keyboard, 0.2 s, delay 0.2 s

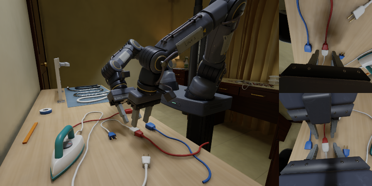R -26 220 514, 42 77 -49, -76 0 -65, 50. L 3 218 480, -17 97 20, -76 0 -64, 44. Camera 282, 0 23 97, 100 0 0

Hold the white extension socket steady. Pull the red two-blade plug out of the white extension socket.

R> f7 L> f7 w1
